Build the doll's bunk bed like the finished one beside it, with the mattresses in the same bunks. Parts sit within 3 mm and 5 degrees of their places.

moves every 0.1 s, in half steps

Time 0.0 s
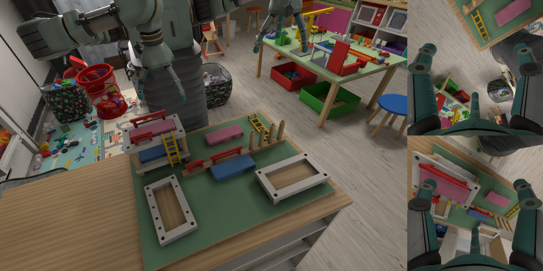C544 R460585401500600500595500531142t500418647i571541647m429541647e391539397 L555567425500600500405500469142t500582647i571459647m429459647e577534488

R497502501 L496502503
B501501496
B503503486
B505505472
B508507459
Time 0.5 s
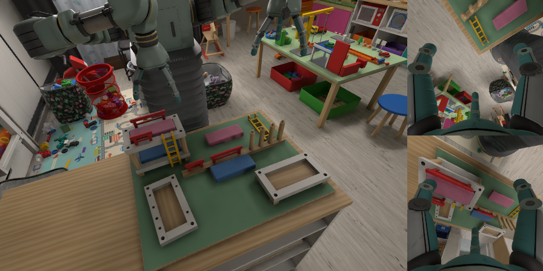C544 R456585399500600500597500525142t500418647i571541647m429541647e387539398 L552567418500600500403500475142t500582647i571459647m429459647e577534481

R497502501 B510510447
B512511437
B513512430
B514513427
B515514426
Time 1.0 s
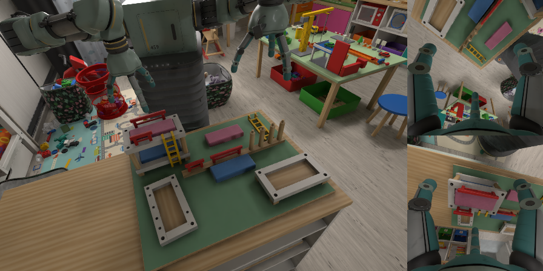C544 R435585394500600500600500500142t500418647i571541647m429541647e369539409 L533567388500600500400500499142t500582647i571459647m429459647e574534445

B515513427
B513512431
B511511438
B510509448
B508507460
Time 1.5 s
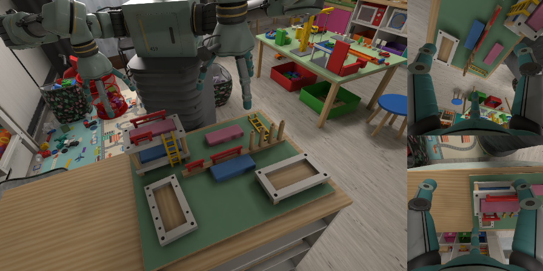C544 R415585394500600500597500477142t500418647i571541647m429541647e354539425 L509567365500600500403500523142t500582647i571459647m429459647e561533410

B505505473
B503502487
hold
hold
hold
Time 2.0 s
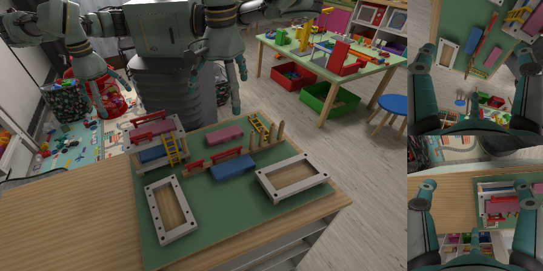C544 R412585394500600500597500474142t500418647i571541647m429541647e351539428 L505567362500600500403500526142t500582647i571459647m429459647e557533403

hold
hold
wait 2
L498500503
hold
hold
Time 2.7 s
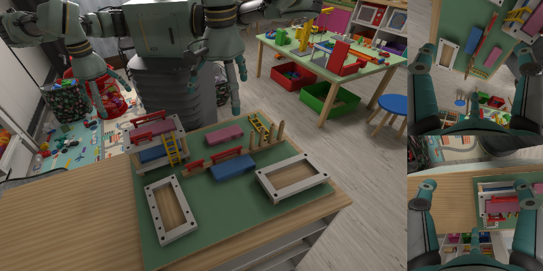C544 R412585394500600500597500474142t500418647i571541647m429541647e352539428 L505567362500600500403500526142t500582647i571459647m429459647e557533403

hold
L502524501500480500500
L505548496500458500500
L509578491500432500500
L514596487500414500500
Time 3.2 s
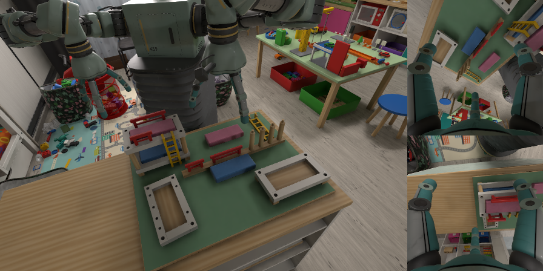C544 R412585394500600500597500474142t500418647i571541647m429541647e352539428 L506576360500600500400500498142t500582647i571459647m429459647e558539402

L517606486500404500500
L515610485498400499500
L514610487498400499500
L514610487500400500500
Re505492498 L515610485500400500500e503578499
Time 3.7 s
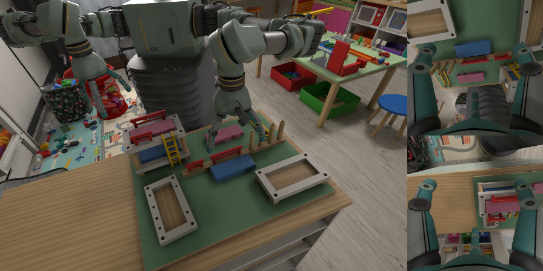C544 R412585394500600500597500474142t500418647i571541647m429541647e351539428 L510601357500600500430500429142t500582647i571459647m429459647e562557401

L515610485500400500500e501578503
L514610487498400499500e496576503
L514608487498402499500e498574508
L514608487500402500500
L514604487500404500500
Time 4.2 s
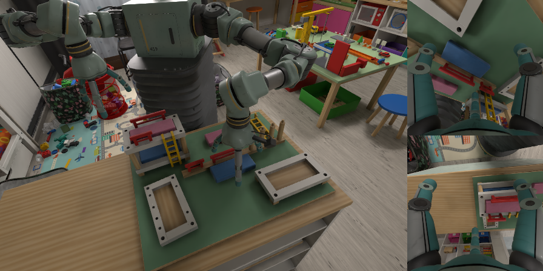C544 R412585394500600500597500474142t500418647i571541647m429541647e351539428 L513625353500600500499500400142t500582647i571459647m429459647e562575403

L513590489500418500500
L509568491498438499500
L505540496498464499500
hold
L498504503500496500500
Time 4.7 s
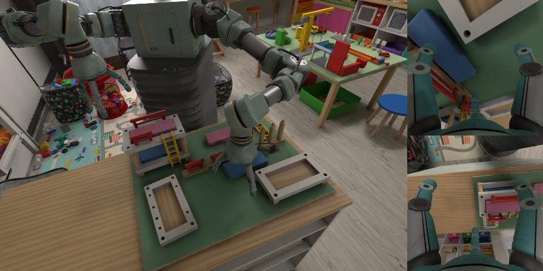C544 R412585394500600500597500474142t500418647i571541647m429541647e351539428 L515637351500600500535500406142t500582647i571459647m429459647e561584405

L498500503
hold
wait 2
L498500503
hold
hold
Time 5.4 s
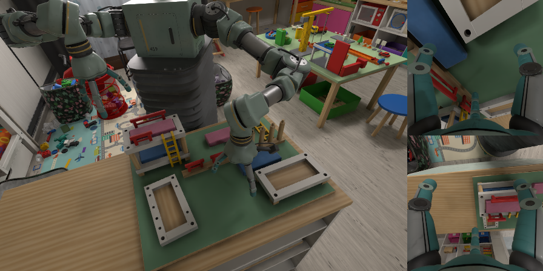C544 R412585394500600500597500474142t500418647i571541647m429541647e351539428 L515637351500600500535500406142t500582647i571459647m429459647e561584405

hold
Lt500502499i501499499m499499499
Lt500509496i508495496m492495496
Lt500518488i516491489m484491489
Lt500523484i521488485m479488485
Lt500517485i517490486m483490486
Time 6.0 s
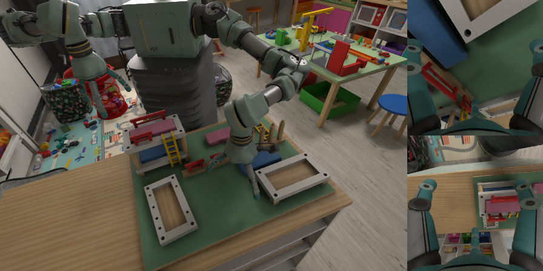C544 R412585394500600500597500474142t500418647i571541647m429541647e351539428 L515637351500600500535500406142t500603633i589449635m411449635e561584405

Lt500509491
hold
hold
hold
L524498511493500496500t500500501i499501500m501501500
L552494517487500495500i499501501m501501501
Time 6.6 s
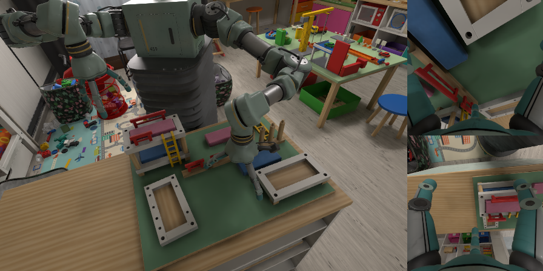C544 R412585394500600500597500474142t500418647i571541647m429541647e351539428 L517636352501600498535498406142t500608628i594446630m406446630e561584405

L586490527477500492500
L603488529474500490500
L596490528475500491500
L574492523482500492500
L541496513489500496500t500500499
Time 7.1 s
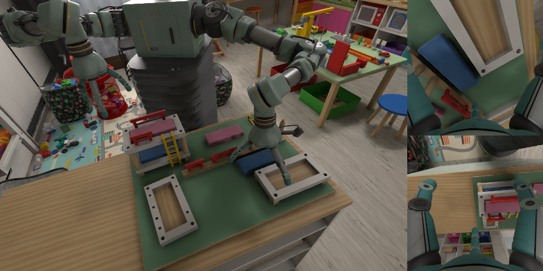C544 R412585394500600500597500474142t500418647i571541647m429541647e351539428 L537634357507598481534480408142t500608628i594446630m406446630e578579420

hold
hold
L499500502
hold
hold
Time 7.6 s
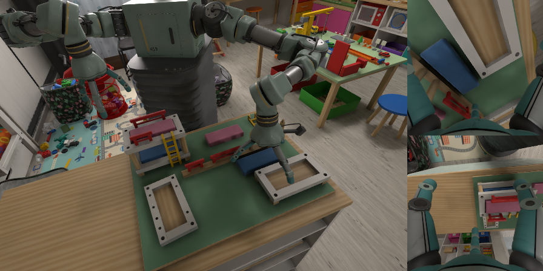C544 R412585394500600500597500474142t500418647i571541647m429541647e351539428 L538634357507598480534479408142t500608627i594446630m406446630e579579422

hold
L499518502t500497503i498501502m502501502
L499536502t500490507i489506509m511506509
L500548504t500497502i498501502m502501502
L500546504500502500500t500490506i487507509m513507509
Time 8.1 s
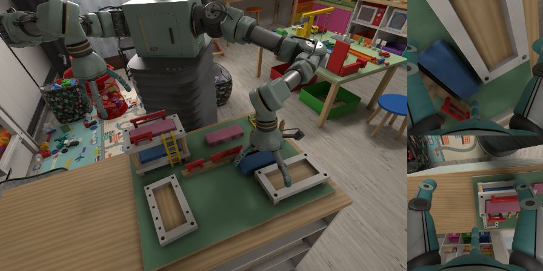C544 R412585394500600500597500474142t500418647i571541647m429541647e351539428 L538640357507598480534479408142t500602632i589449635m411449635e579581422

L501530503t500502499i502499498m498499498
Lt500497502i496502502m504502502
Lt500503499i503498496m497498496
Lt500504498i504498496m496498496
hold
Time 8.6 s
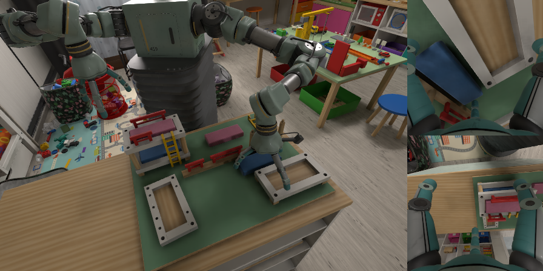C544 R412585394500600500597500474142t500418647i571541647m429541647e351539428 L538642357507598480533479408142t500603632i588449634m412449634e579582423

hold
L498502503t500495504i496503503m504503503
L498504503t500487510i489506508m511506508
Lt500487510i489506509m511506509
Lt500498501i497501501m503501501
Lt500501498i497501501m503501501
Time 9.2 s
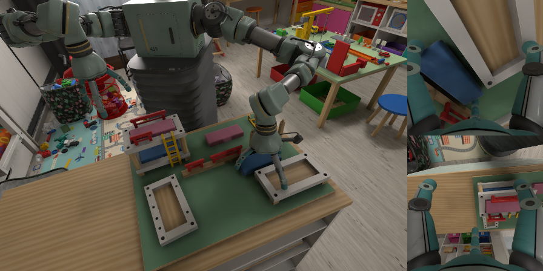C544 R412585394500600500597500474142t500418647i571541647m429541647e351539428 L538643357507598480533479408142t500592641i583453638m417452638e579582423

Lt500501498m503501501
hold
L499502502
hold
L499496502
L502472501
L506440497
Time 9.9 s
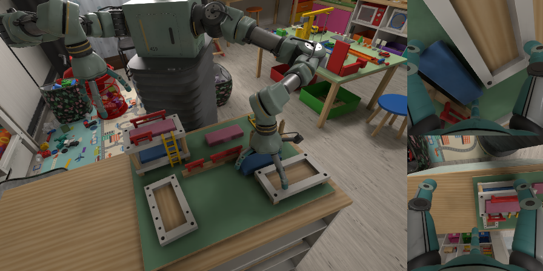C544 R412585394500600500597500474142t500418647i571541647m429541647e351539428 L538642357507598481533479408142t500593639i583453638m417453638e579582423

L521406482500500500500
L538390464502500501500
L564400442503500502500
L579426427503500502500
L586480424504500500500
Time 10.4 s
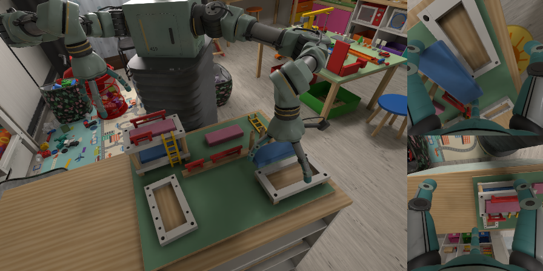C544 R412585394500600500597500474142t500418647i571541647m429541647e351539428 L549621347506598482533481408142t500593639i583453638m417453638e578573420

L577530431504500500500
L550564455
L524570477
L506550497
hold
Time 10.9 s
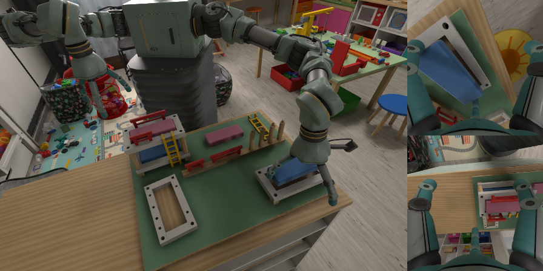C544 R412585394500600500597500474142t500418647i571541647m429541647e351539428 L559631337506599484533483407142t500593639i583453638m417453638e574577415

hold
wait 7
L499500502
hold
hold
hold
